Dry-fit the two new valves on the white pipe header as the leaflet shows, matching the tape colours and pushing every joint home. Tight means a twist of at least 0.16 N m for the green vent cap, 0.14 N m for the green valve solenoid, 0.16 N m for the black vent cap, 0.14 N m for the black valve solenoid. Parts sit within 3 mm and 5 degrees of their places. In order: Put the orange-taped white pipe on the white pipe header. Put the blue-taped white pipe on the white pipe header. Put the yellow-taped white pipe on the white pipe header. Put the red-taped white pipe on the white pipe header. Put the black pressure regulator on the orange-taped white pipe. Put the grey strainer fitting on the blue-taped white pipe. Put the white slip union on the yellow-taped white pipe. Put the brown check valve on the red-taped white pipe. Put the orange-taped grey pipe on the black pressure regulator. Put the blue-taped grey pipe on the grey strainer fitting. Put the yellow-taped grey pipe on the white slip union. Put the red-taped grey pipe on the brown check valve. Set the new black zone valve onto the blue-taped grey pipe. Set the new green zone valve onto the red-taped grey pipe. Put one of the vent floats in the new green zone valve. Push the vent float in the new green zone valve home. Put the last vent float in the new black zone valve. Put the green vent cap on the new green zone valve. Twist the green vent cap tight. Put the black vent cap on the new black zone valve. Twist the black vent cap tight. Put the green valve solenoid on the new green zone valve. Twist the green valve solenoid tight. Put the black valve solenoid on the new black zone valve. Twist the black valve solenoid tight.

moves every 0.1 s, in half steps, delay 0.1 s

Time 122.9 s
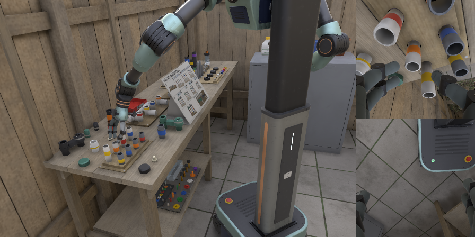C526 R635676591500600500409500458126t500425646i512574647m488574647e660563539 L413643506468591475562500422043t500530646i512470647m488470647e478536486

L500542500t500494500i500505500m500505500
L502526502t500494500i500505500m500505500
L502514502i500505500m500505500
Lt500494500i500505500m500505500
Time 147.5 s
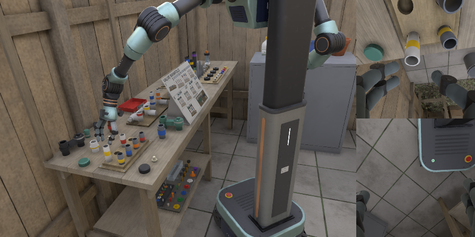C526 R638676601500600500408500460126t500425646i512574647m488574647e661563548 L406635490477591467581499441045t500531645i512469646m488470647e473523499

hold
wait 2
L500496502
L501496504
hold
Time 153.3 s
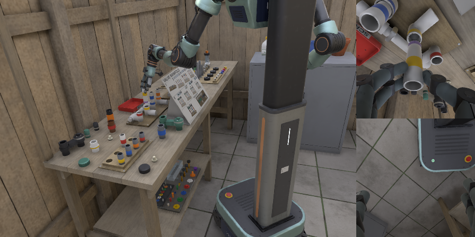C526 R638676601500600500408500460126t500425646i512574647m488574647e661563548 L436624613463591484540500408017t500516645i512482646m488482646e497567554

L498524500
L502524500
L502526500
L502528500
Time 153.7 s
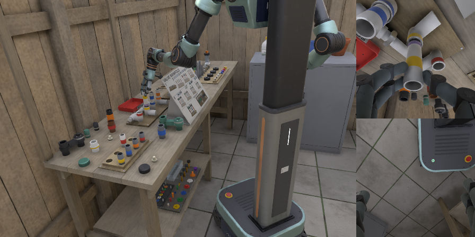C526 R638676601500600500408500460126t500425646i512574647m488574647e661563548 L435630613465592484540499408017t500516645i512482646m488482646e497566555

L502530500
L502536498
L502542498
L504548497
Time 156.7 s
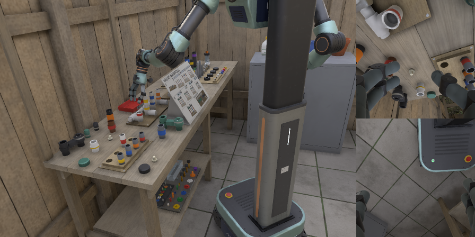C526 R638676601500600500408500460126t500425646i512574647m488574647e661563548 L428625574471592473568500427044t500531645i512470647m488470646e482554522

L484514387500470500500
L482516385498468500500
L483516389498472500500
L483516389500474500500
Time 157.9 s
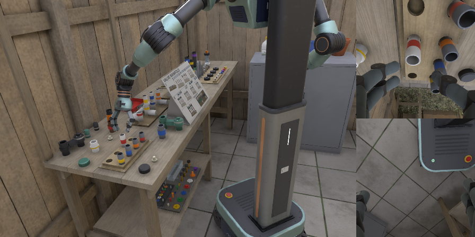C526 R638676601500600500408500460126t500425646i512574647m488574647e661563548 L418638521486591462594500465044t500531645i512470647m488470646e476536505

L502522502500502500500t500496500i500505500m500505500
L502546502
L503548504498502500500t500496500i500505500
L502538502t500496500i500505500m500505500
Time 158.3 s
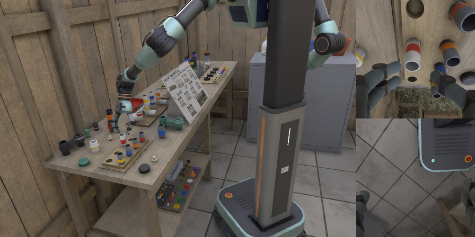C526 R638676601500600500408500460126t500425646i512574647m488574647e661563548 L418643521486591462593500464039t500528645i512473647m488473646e478541507

L502524502t500496500i500505500m500505500
L502514502t500496500i500505500m500505500
Lt500496500i500505500m500505500
Lt500496500i500505500m500505500
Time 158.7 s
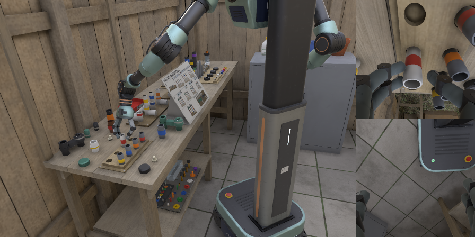C526 R638676601500600500408500460126t500425646i512574647m488574647e661563548 L418649521485591461593500464029t500524645i512479647m488478646e481548512

Lt500496500i500505500m500505500
Lt500496500i500505500m500505500
Lt500499500i500501500m500501500
L502498500t500487495i500510496m500510496
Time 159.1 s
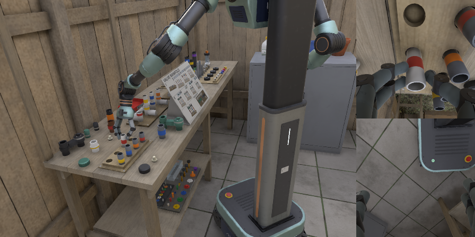C526 R638676601500600500408500460126t500425646i512574647m488574647e661563548 L418650521485591462593500464021t500521646i512483647m488482647e481548512

Lt500474487i500520491m500520491
Lt500466480i500527486m500527487
hold
Lt500468482i500527487m500527487
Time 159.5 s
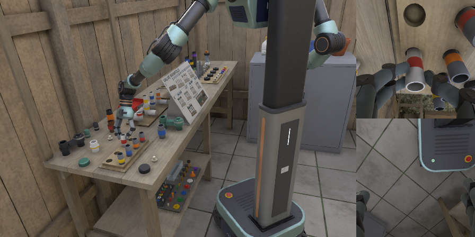C526 R638676601500600500408500460126t500425646i512574647m488574647e661563548 L418650521485591462593500464017t500518644i512484646m488484646e481548512

L502494500
L502476498
L503456504
L506440531500506500500
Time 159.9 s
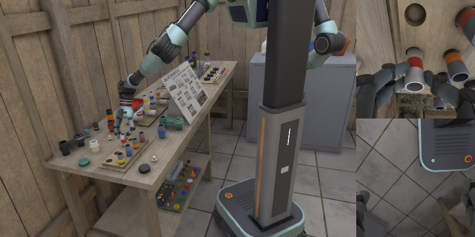C526 R638676601500600500408500460126t500425646i512574647m488574647e661563548 L418648521485591462593500464017t500517644i512484646m488484646e480546511

L511436565502512500500
L513446593500518500500
L515460609500522500500
L516470613500524498500
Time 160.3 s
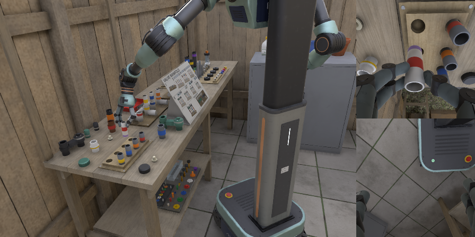C526 R638676601500600500408500460126t500425646i512574647m488574647e661563548 L419636532482591463590500456016t500517644i512484646m488484646e477539507

L514472615500524500500
L513474611500524500500
L516472613500526500500
L515472609500526500500
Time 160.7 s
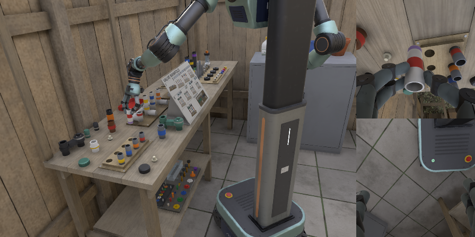C526 R638676601500600500408500460126t500425646i512574647m488574647e661563548 L423631557476591467581500441016t500517644i512484646m488484646e479548515

L516472613502526500500
L515478609500522500500
L515484609500520500500
L513500581500514500500
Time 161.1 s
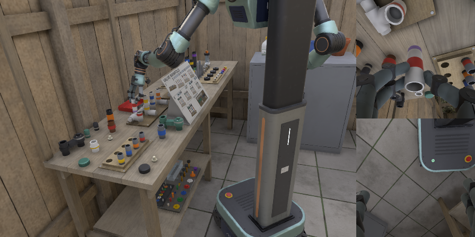C526 R638676601500600500408500460126t500425646i512574647m488574647e661563548 L426625580471591472569500428016t500517644i512484646m488484646e484558530

L509514549500510502500
L505516520
hold
hold
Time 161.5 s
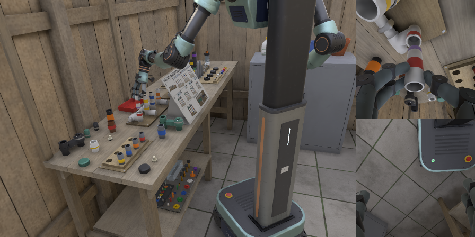C526 R638676601500600500408500460126t500425646i512574647m488574647e661563548 L428627592468591474563500422016t500517644i512484646m488484646e489563541

hold
hold
hold
hold
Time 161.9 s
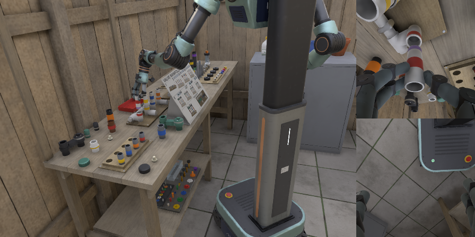C526 R638676601500600500408500460126t500425646i512574647m488574647e661563548 L428627592468591474563500422016t500517644i512484646m488484646e489563541

L502498498
Lt500470483i500528486m500528486
hold
hold
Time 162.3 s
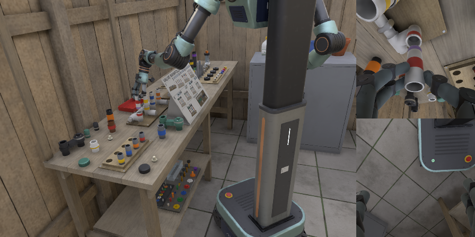C526 R638676601500600500408500460126t500425646i512574647m488574647e661563548 L428628592468591474563500422016t500517644i512484646m488484646e489563541

L499508504499500496500
L497520506501500492500
L499526506
L500524502500500498500
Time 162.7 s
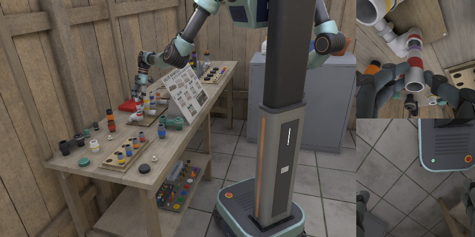C526 R638676601500600500408500460126t500425646i512574647m488574647e661563548 L427631593472592474563498422016t500517644i512484646m488484646e489563543

L502526500
L504526497
L502530498
L502536500
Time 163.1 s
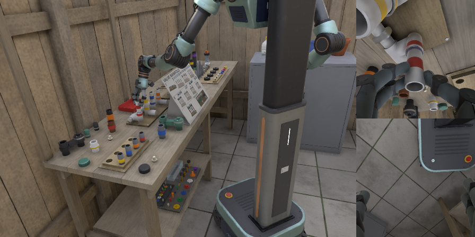C526 R638676601500600500408500460126t500425646i512574647m488574647e661563548 L427637593472592474563497422016t500517644i512484646m488484646e490563546

L502544500
L504546499
L504548497t500468483i500526488m500526488
L503542495
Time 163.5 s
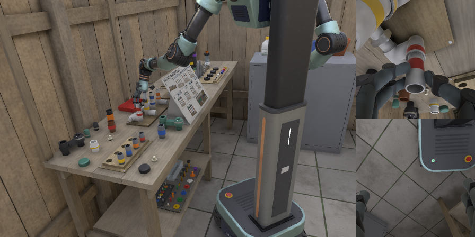C526 R639676601499600500408499460126t500425646i512574647m488574647e661562548 L427640593470592474563499422016t500518643i512485645m488485645e491563550

L503522495
L503502495
L502494498
L502490498
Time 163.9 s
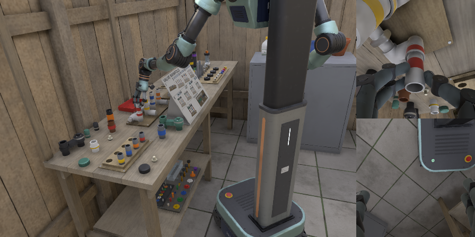C526 R638676601500600500408500460126t500425646i512574647m488574647e661563548 L427640593471592474563498422016t500518643i512485646m488484646e491564548

L504490497
hold
hold
hold
Lt500483493i500515495m500514495
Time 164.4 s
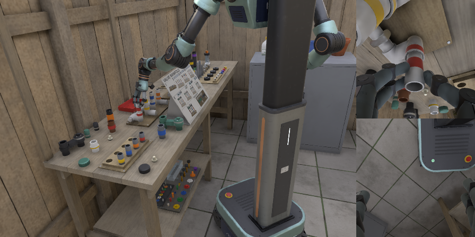C526 R638676601500600500408500460126t500425646i512574647m488574647e661563548 L427639593472592474563498422016t500517644i512484646m488484646e491564547

L502494500t500499500i500501500m500501500
Lt500501500i500499500m500499500
L502490498t500502500i500497500m500497500
L502480498t500503499i500496499m500497499
L500466498500502500500t500508500i500490500m500491500
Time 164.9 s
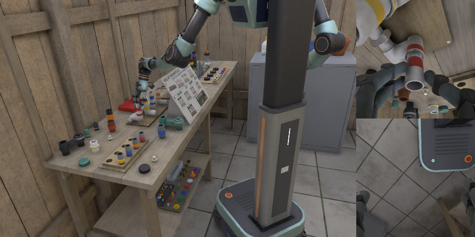C526 R638676601500600500408500460126t500425646i512574647m488574647e661563548 L427639593472592474563498422022t500520645i512482647m488481647e491564547

L488442500500508500500t500518501i500483500m500484500
L472422502500518500500t500514501i500486500m500486500
L450426503500528500500t500508501
L436440501500534500500t500502500
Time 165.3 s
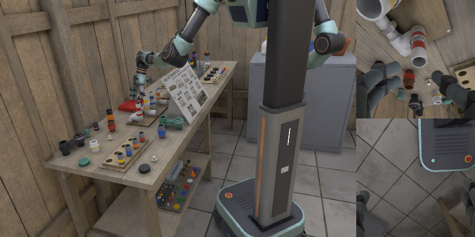C526 R638676601500600500408500460126t500425646i512574647m488574647e661563548 L424628593470592476558498419049t500534645i512468647m488469647e487561543

L430450504500536502500
L432454503500536502500
L436456503502536502500
L436454503502536502500
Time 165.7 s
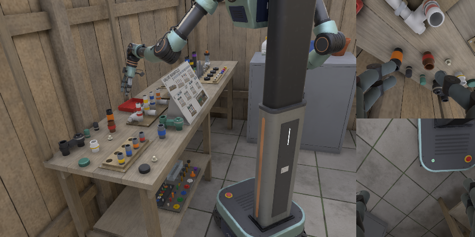C526 R638676601500600500408500460126t500425646i512574647m488574647e661563548 L409617594464592484536498407054t500536645i512465646m488465646e479555541

L434454503502538502500
L432456501500538502500
L424454503501536504500
L424460505503532504500
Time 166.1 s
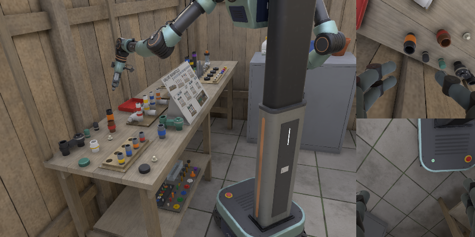C526 R638676601500600500408500460126t500425646i512574647m488574647e661563548 L395608596461592496509499400054t500536645i512465646m488465646e472548541

L444482504502524502500
L464502501500516502500
L488508500500508500500
hold
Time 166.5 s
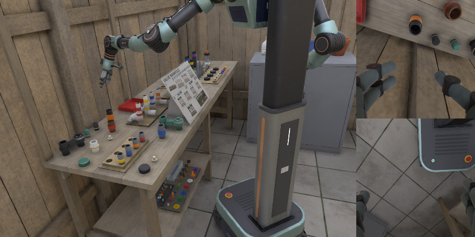C526 R638676601500600500408500460126t500425646i512574647m488574647e661563548 L382604597460592504491500400054t500536645i512465646m488465646e468542547

hold
hold
L502496500
hold
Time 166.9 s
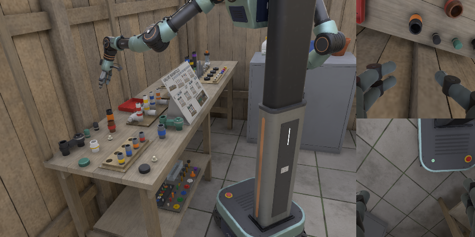C526 R638676601500600500408500460126t500425646i512574647m488574647e661563548 L381605597460592504490500401054t500536645i512465646m488465646e468542548

R502502500 L502500500
R502512500e500514500 L504510499e502514500
R502528500e500528500 L504526499e500530498
R502540500e500540500 L504538499e500542500
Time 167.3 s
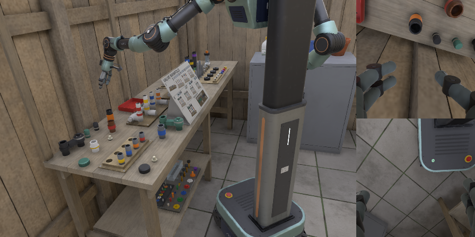C526 R638677601500600500408500460126t500425646i512574647m488574647e661564548 L381606597460592504490500401054t500536645i512465646m488465646e468543548

R502550500e499546504 L502548498e503546504
R502554498e497548505 L502550500e503546504
R502548498e498544502 L504546499e502546502
R502542500e500542500 L504538499e500544500
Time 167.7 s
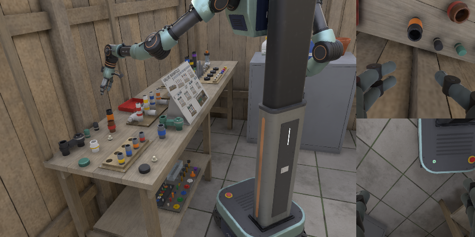C526 R638687601500600500408500460126t500425646i512574647m488574647e661573549 L381616597460592504490500401054t500536645i512465646m488465646e469552548

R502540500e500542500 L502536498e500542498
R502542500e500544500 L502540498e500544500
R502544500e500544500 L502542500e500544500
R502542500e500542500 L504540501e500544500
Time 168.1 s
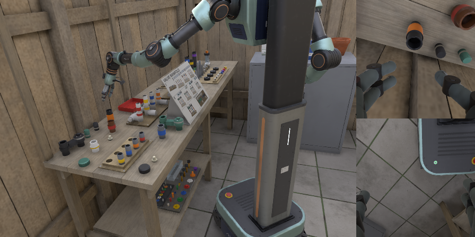C526 R638696601500600500408500460126t500425646i512574647m488574647e661582549 L381625597460592504490500401054t500536645i512465646m488465646e469561548

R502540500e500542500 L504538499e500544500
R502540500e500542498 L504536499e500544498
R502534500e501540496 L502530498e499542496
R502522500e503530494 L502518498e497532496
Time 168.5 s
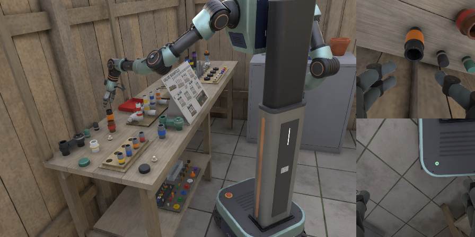C526 R638705601500600500408500460126t500425646i512574647m488574647e661591549 L381634597460592504490500401054t500536645i512465646m488465646e469571548

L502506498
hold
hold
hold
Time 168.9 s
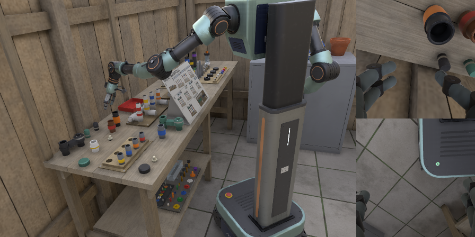C526 R638708601500600500408500460126t500425646i512574647m488574647e661595548 L381637597460592504490500401054t500536645i512465646m488465646e468575548

hold
L513498490500506502500
L527496478500516502500
L539494464500526502500
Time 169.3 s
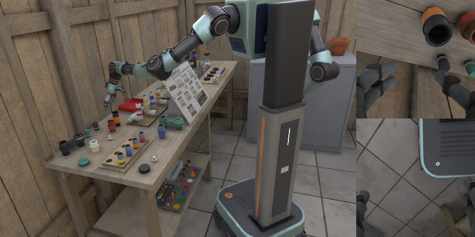C526 R638708601500600500408500460126t500425646i512574647m488574647e661595548 L383637596460591505487500401054t500536645i512465646m488465646e468575545

L547494461500532502500
L546494465500528500500
L537496475500520498500
L522498487500512498500
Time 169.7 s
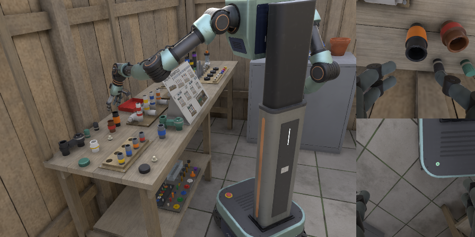C526 R638708601500600500408500460126t500425646i512574647m488574647e661595548 L391636589461591513467500405054t500536645i512465646m488465646e468570525

hold
hold
hold
L500520498t500496500i500504500m500504500
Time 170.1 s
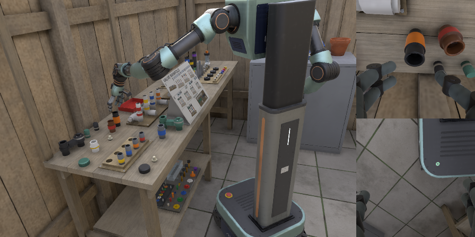C526 R638708601500600500408500460126t500425646i512574647m488574647e661595548 L393636588462591515464500407054t500536645i512465646m488465646e467567521

L500542498500498500500t500495500i500505500m500505500
L500548498
L500538500t500495500i500505500m500505500
L502524500t500495500i500505500m500505500
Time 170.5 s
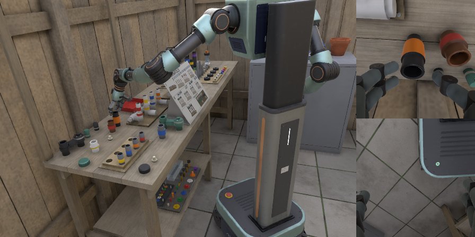C526 R638708601500600500408500460126t500425646i512574647m488574647e661595548 L392644587462591514465500406046t500532645i512469647m488469646e469572524

L504512499t500495500i500505500m500505500
Lt500495500i500505500m500505500
Lt500495500i500505500m500505500
Lt500495500i500505500m500505500
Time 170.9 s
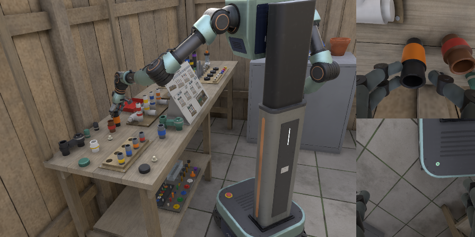C526 R638708601500600500408500460126t500425646i512574647m488574647e661595548 L392647587462591514465500406034t500526645i512475646m488475646e471575526

Lt500495500i500505500m500505500
Lt500501500i500505500m500501500
Lt500494498i500505499m500504499
L502498500t500480492i500514495m500515495
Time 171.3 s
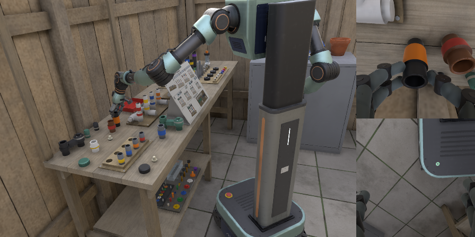C526 R638708601500600500408500460126t500425646i512574647m488574647e661595548 L392647587462591514465500406029t500524646i512478647m488477647e471575526

Lt500467484i500523490m500524490
Lt500465481i500527488m500527488
Li500529487m500528488
L502494500
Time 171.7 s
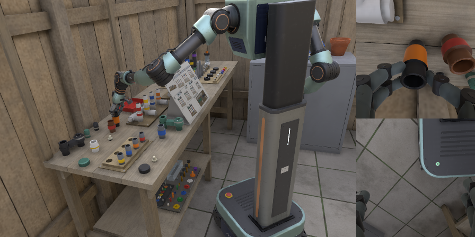C526 R638708601500600500408500460126t500425646i512574647m488574647e661595548 L392647587462591514465500406024t500520644i512478647m488479646e471575526

L502480500t500468483
L502458502
L509426509
L519404520
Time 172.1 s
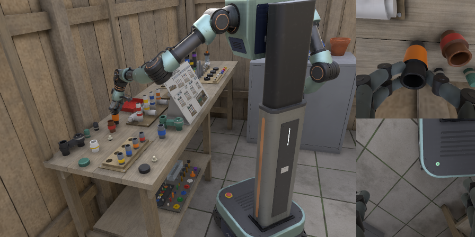C526 R638708601500600500408500460126t500425646i512574647m488574647e661595548 L392642588462591514465500406024t500519644i512478647m488479646e469572524

L536404539
L552420557
L563440574
L570452583
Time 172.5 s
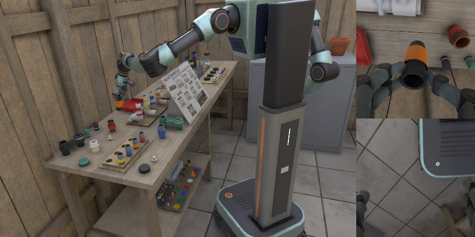C526 R638708601500600500408500460126t500425646i512574647m488574647e661595548 L401624597461591514465500406024t500519644i512478647m488479646e465563521

L575464587
L572470585
L575472587
L574472585
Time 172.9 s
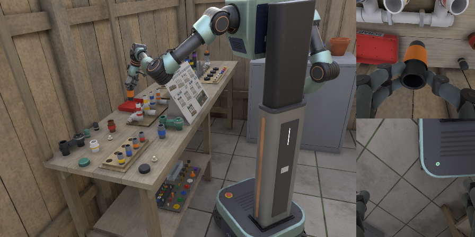C526 R638708601500600500408500460126t500425646i512574647m488574647e661595548 L416617614462591514465500406024t500519644i512478647m488479646e470576533

L577474586
L574474585
L577472586
L575474587
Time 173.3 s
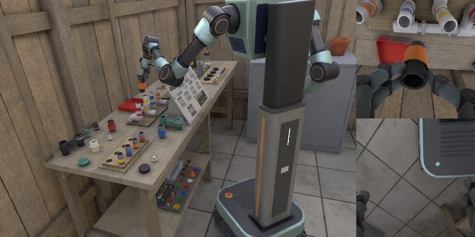C526 R638708601500600500408500460126t500425646i512574647m488574647e661595548 L432612632462591514465500406024t500519644i512478647m488479646e481588554

L574478585500502500500
L569484577
L554502557
L531516532
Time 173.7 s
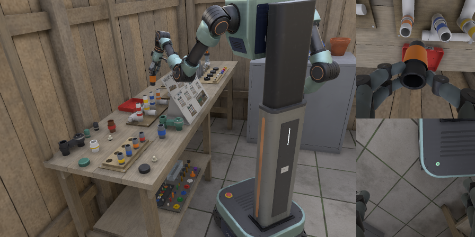C526 R638708601500600500408500460126t500425646i512574647m488574647e661595548 L447608650462591514464500407024t500519644i512478647m488479646e496592575

R500498498 L512514512502500500500t500469484i500530486m500529487
hold
hold
hold
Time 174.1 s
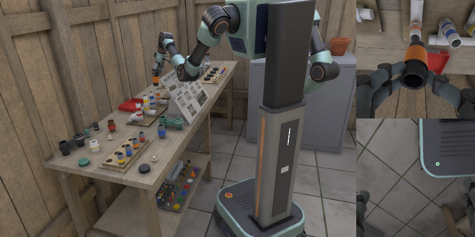C526 R638708601500600500408500460126t500425646i512574647m488574647e661595548 L450611652462591515464500407024t500519644i512478647m488479646e501593579

L502504498501500494500
L500510498503500490500
L498512498504500487500
L498510498504500487500
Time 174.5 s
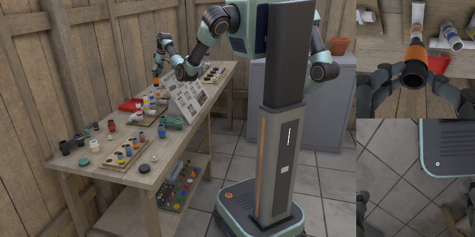C526 R638708601500600500408500460126t500425646i512574647m488574647e661595548 L450613652467593516464503407024t500519644i512478647m488479646e499592578

L500510498503500492500
L502512500
L502514500
L502512500500500500500
